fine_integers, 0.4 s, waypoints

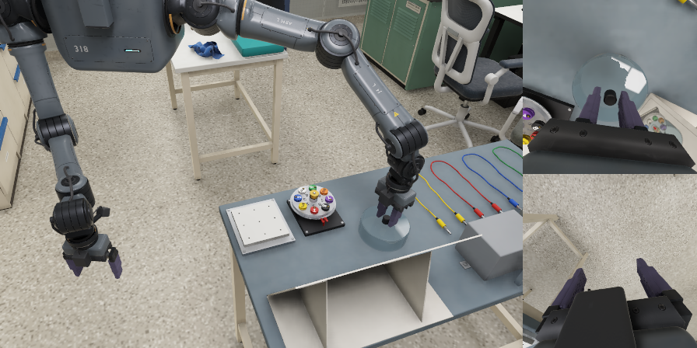R 463 -2 857, 0 0 -100, 0 -100 0, 94. L 251 768 888, 0 0 -100, 80 61 0, 34. Base. Camera 1034 444 1717, -75 -4 -66, -6 100 1
46344,-228,85697,31414,1,6,9400,25134,76760,88772,-13950,-28148,-12,3356,0,0,0

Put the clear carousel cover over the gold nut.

46298,-248,85695,31416,1,3,9400,25156,76737,88631,-14010,-28235,75,0,-55,-6,2
